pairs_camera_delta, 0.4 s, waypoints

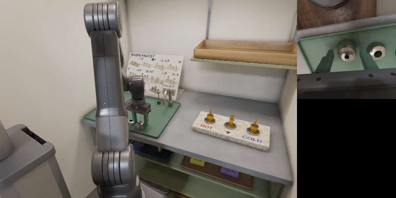R -41 126 980, 6 88 46, -86 -19 48, 58. Camera 609, -6 -88 -47

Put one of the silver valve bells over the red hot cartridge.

position x=+1 y=+18 z=+10 rotation rx=+0.2 ry=+0.0 rz=+0.0
